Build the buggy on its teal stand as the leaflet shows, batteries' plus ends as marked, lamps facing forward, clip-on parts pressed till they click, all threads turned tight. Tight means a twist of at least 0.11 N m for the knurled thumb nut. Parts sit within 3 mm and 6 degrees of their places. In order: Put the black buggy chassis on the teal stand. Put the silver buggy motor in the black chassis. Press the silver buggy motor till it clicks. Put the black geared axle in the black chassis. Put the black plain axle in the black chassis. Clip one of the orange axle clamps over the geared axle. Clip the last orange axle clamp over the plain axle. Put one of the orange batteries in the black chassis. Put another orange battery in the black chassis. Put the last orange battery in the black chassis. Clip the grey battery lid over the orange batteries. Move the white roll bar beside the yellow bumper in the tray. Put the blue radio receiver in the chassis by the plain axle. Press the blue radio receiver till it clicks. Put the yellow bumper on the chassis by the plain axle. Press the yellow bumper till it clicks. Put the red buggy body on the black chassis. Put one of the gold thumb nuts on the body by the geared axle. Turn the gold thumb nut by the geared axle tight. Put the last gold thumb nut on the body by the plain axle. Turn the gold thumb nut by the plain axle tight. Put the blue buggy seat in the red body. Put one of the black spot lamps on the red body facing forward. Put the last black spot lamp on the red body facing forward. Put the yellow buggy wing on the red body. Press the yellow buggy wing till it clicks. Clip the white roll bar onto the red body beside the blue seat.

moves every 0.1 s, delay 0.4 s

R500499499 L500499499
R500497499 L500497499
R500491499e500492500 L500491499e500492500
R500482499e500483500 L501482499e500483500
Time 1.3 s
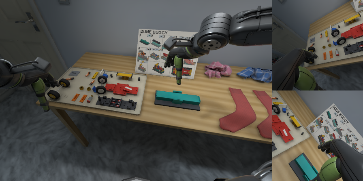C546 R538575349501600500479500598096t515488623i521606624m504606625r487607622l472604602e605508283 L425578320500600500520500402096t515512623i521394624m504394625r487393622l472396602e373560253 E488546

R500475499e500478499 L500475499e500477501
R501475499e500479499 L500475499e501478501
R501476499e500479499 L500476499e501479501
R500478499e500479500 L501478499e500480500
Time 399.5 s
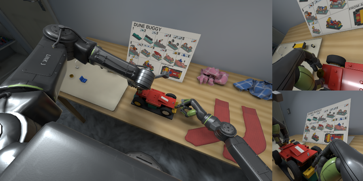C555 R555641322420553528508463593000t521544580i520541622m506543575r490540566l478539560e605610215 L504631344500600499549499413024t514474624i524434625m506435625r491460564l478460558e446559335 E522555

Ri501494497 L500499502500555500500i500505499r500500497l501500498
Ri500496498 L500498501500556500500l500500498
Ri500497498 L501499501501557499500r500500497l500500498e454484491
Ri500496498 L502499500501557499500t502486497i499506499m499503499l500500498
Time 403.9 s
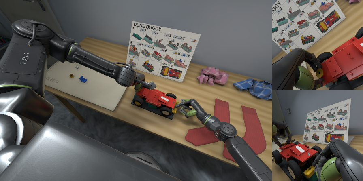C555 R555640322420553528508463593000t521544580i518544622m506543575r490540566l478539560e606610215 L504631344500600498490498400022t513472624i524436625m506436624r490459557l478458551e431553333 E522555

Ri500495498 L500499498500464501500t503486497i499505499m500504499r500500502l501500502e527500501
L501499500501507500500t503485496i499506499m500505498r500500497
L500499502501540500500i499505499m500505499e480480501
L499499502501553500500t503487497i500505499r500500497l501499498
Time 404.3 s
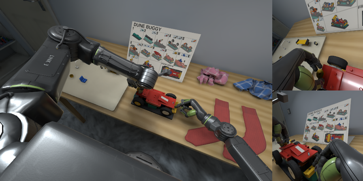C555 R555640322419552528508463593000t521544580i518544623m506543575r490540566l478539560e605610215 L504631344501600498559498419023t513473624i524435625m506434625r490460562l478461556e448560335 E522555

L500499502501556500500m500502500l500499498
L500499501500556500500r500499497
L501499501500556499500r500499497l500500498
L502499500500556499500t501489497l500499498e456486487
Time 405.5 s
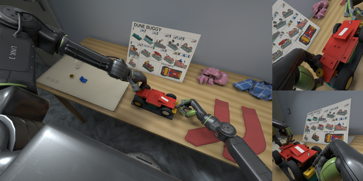C555 R555640322420553528508463593000t521544580i518542622m506543575r490540566l478539560e606610215 L505632344499600500417499444020t514472624i524436625m506438624r490460558l478459553e420543328 E522555

L500499500501443500500t501501500i500499500m500498501r500500503l501502503
Ri501495498 L500499499501443501500r500500504l501501503e546516508
Ri501494498 L500498498500443501500t502499500r500500506l501502505
Ri501494497 L500498498500443501500t501494499i500502500m500501500r500500503l500501503
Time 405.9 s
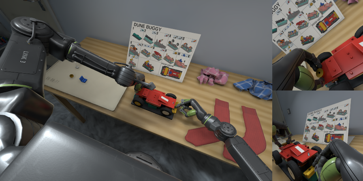C555 R555640322420553528508463593000t521544580i518543622m506543575r490540566l478539560e606610215 L504631344500600498478498402023t514473624i524434625m506435624r490460559l478459553e432551333 E522555

L499498498501460501500t501489498i499505499m500504499r500499499l500500499
L500499499501503501500t502485497i499506499m500506498r500500497l501500497e501497500
L500499501501539500500r500500497e481485500
Ri501494497 L499499502500553500500t502487497i500505499m500504499r500500497l501499498
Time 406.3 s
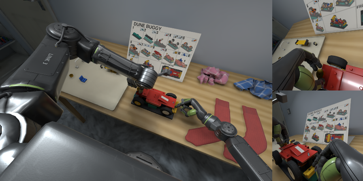C555 R555639322419552528508463593000t521544580i518542622m506543575r490540566l478539560e606609215 L504630344501600498566498424025t515474624i524434625m506434625r490460565l479461559e448558335 E522555

Ri501493497 L499499501500556500500l500500498e461483496
L500499501501557500500r500500497l500500498
Ri502492496 L501499501501557499500i499505499r500499497l500500498e454484490
Ri501491496 L501500500500557499500l500499498
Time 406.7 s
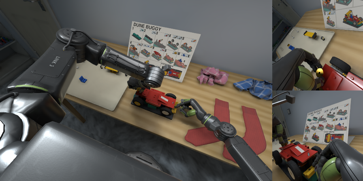C555 R555640322419552528508463593000t521544580i518543622m506543575r490540566l478539560e605610215 L504632344500600499546499411017t515470624i523437625m506438623r490460562l479461556e443556335 E522555

L501500499500557499500t501492498i500503499m500501500r500500499l500500499e465481487
Ri503491495 L502500499500557500500t500499500i500501500m500501500r500501501l500500501
Ri501495497 L502500499501540499500t500502500i500498500m500498500
L501499499501499499500t500503500i500498500m500498500
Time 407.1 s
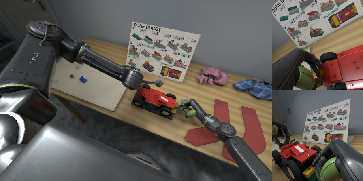C555 R555640322419552528508463593000t521544580i518542622m506543575r490540566l478539560e605610215 L504632344499600499466499406017t515470624i523437625m506439624r490459558l479460553e425550331 E522555

Ri501494497 L500498499500463500500r500500501e505519504
L500497499500447500500
L501497499501444500500i500499500e535517513
Ri500496498 L502498498501444500500t505498500i500501500
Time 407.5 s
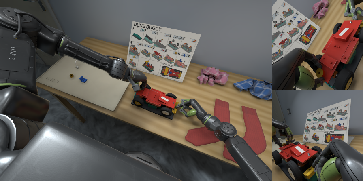C555 R555640322420553528508463593000t521544580i519541621m506543575r490540566l478539560e606610215 L505632344499600500417499444020t514472624i523436625m506438624r491460559l479460554e419544328 E522555

Ri499497498 L503498497501444500500t509498501i500501500e548517511
L504497496501443500500t513499501
Ri501495498 L501498499501443501500t504498500i500499500m500498501r499500506l500501506e543518504
Ri501495498 L500499499500443500500t501493499i500501500m500500501l500501505
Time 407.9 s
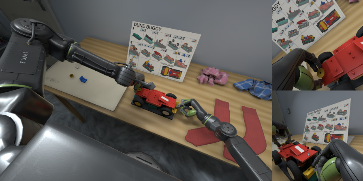C555 R556640322420553528508463593000t521544580i519540621m506543575r490540566l478539560e606609215 L503631345499600499478499402023t506473623i524435625m506436624r491460560l479460554e431552332 E522555

L500498499500460500500t500489497i499503499m500503499r500499502l500500502e527501501
Ri500496498 L500498500501502501500t501485496i499505499m499505498r500500497l501499497
Ri499498498 L500498502501538500500r500500497l501499497e484479501
Ri499499499 L499499501500553500500t502487496i500505499m500503499r500500497l501499498
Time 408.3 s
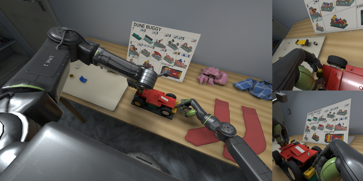C555 R555640322419552528508463593000t521544580i519542622m506543575r490540566l478539560e605610215 L504631344501600498565498424023t515473624i524435625m506435625r490460564l478461558e448560335 E522555

L499499501500556500500r500500497l500499498
Ri499498499 L500499501501557500500t501488497
L501498501501557499500r500499497l500500498
Ri499497499 L502499500500557499500l500499498e457486487
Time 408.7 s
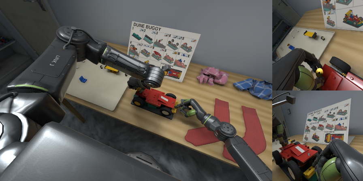C555 R555640322419552528508463593000t521544580i518542622m506543575r490540566l478539560e605610215 L504631344500600498546499411017t515470624i523436625m506439623r490460562l479460556e444554335 E522555

L502499500500556499500r500499498
Ri500497498 L502500499500555499500e481475491
L502500499500547499500r500499498l500499498
Ri499498499 L502499499501527499500
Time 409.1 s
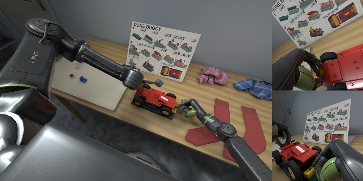C555 R555640322420553528508463593000t521544580i518542622m506543575r490540566l478539560e606610215 L504632344499600499457498410016t515469624i524437625m506439623r490459558l478459553e426548331 E522555

L502499499501509499500
Ri500497499
hold
Lt501492498i499504499m500502500
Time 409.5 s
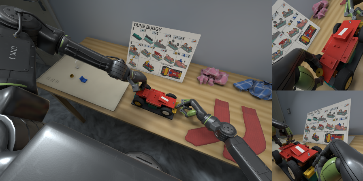C555 R555640322420553528508463593000t521544580i518542622m506543575r490540566l478539560e606610215 L504632344499600500412499452016t515469624i524437625m506439623r490458556l478458551e422539328 E522555

L502498498500501500500t500498500i500501500m500501500
L502498498499497500500t500502500i500498500m500498500e496506499
L502499498499478501500t500502500i500498500m500498500
Ri499498499 L500499498500460501500
L499498500501449500500m500499500
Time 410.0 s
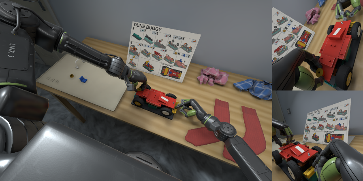C555 R555640322420553528508463593000t521544580i518542622m506543575r490540566l478539560e606610215 L504632344499600501411500455017t515470624i524437625m506439624r490458556l478458551e421539328 E522555

L500498501501444500500e529520512
L500498500501443500500
L500498499501443501500r500500501l500501501e547517512
L500499499500444501500t501500500e549514509
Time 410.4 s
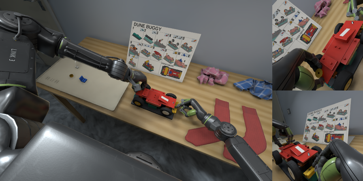C555 R555640322420553528508463593000t521544580i518542622m506543575r490540566l478539560e606609215 L504631344499600499434498425022t514472624i524435625m506436624r490458556l478458551e421549329 E522555

L500499499500444501500i500502500m500500501r500502510l501503509e547512506
L500499499501443501500t501496499i499500500m500499501
Ri499498499 L500499498501448501500t501490498i500502499m500501500r500501506l501501505e534510501
L500499499500485501500t502485497i499504499m500504499r499499498l500499498e516492501
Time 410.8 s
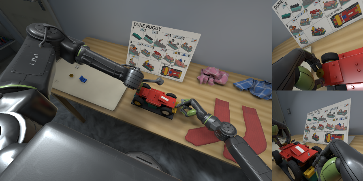C555 R555640322419553528508463593000t521544580i518542622m506543575r490540566l478539560e605610215 L504631344500600498521498402023t514473624i524435625m506436624r490458556l478458551e438556334 E522555

L501499501500527500500t503486496m500504498r500500497l501500497
L499499502500550500500t503487497i499505499m500504499r500500497l501500498
L499499501501555500500i500506499r500500497l501499498
L500499501501556500500t501487497l500500498
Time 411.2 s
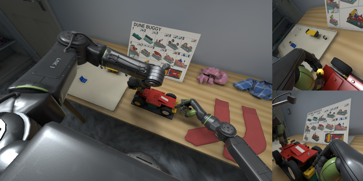C555 R555640322419552528508463593000t521544580i518542622m506543575r490540566l478539560e605609215 L504631344501600499575499434020t513471624i523436624m506436624r490460565l479461559e451559335 E522555

L501499501500557500500r500500497l500500498e454484492
L501499501500557499500r500499497l500500498e457481488
Ri499498499 L502500500500557499500t501490497i499504499m500502499r500500498
L502500499500556499500t501496499i500501500m500501500r500500501l500499500
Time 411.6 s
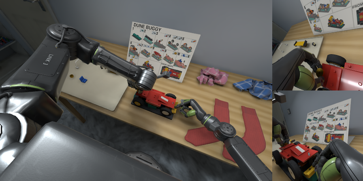C555 R555641322419552528508463593000t521544580i518543622m506543575r490540566l478539560e605610215 L504632344499600499505499400016t515469624i524437625m506439624r490459560l479460555e436553334 E522555

L502500498500552499500t501501500i500499500m500499500l500500501e489474493
L501499499500518499500t501503500i500497500m500497500
L501498499500476500500
Ri499499499 L500498499500452500500e513524507
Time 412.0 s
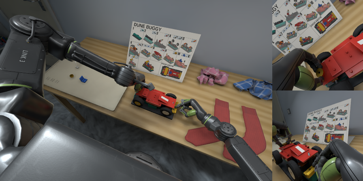C555 R555640322420553528508463593000t521544580i518542622m506543575r490540566l478539560e606610215 L504632344498600499437498422016t514469624i524437625m506438624r490459558l479460553e421545329 E522555

L499498500501445500500
L500498501501443500500e541518513
L500500500501443501500t500501500m500499500r500500502l500500502
Ri499498499 L500499499501443501500m500499501r500500503l501501503e548517509
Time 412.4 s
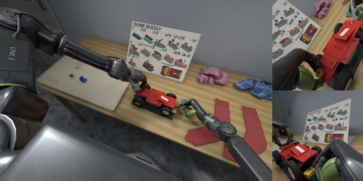C555 R555640322419553527508463593000t521544580i518542622m506543575r490540566l478539560e606609215 L504631344499600499433498426022t514472624i524434625m506435624r490460559l479460554e422547329 E522555

L500498499500443501500t501500500i500502500m500501501r500500506l500501505
Ri500497499 L499498499500443501500t501496500i500501500m500499501e540518502
Ri500496498 L499500498500447501500t501491498i500503499m500502499r500500501l500500501e534512501
Ri500496498 L500499499501481501500t502486497i499504499m500504498r500500497l501500497e518495501
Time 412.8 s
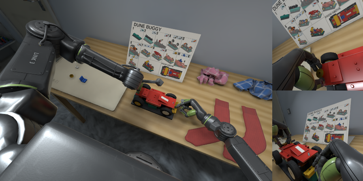C555 R555640322419553528508463593000t521544580i518543622m506543575r490540566l478539560e605610215 L504632344500600499519499402024t514474624i524434625m506434624r490460561l479460555e439555334 E522555

L501498501501524500500t502486496i499504499l501499497
Ri501495498 L500498502500549500500i499505499m500504499r500500497
Ri501494497 L499499501500555500500t502488497r500500497l500500498
L500499501501556500500l500500498e457483496
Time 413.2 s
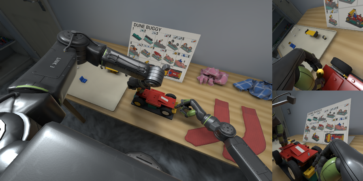C555 R555640322419552528508463593000t521544580i518542622m506543575r490540566l478539560e605609215 L504631343501600498575498434020t513471624i524436625m506435624r490460565l478461558e451559335 E522555

Ri501494497 L501499501501557500500i500505499r499500497l500500498
Ri501494497 L501499500500557500500t501487497i500505499r499499497l500499498e454483489
Re499498499 L501499500500557499500t501489497r500500498
L502500500500556499500t500496499i499502499m500501500r501500500e470481488
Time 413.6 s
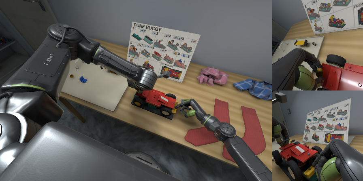C555 R555641322419552528508463593000t521544580i518542622m506543575r490540566l478539560e605610215 L504632344499600498517498401017t514469624i523436625m507438624r491460561l479460555e437553334 E522555

Ri501494497 L502500498500553499500t500501500i499499500m500499500r501500502l500501501e489473493
L502499498500522499500t500502500i500497500m500498500r500500502
Ri501494497 L501498499500480500500i500498500
Ri501494497 L499498500500453500500i501500500e510524506
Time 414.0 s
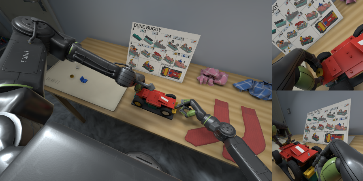C555 R555640322420553528508463593000t521544580i519541621m506543575r490540566l478539560e606609215 L505631344498600499431498428017t514469624i523437625m507438624r490460558l478459553e421545329 E522555

L499498500501445500500t502499500i500501500
L501498499501443500500t504499500i500501500e539517514
L501499499501443500500
L500498499501443501500e547518509
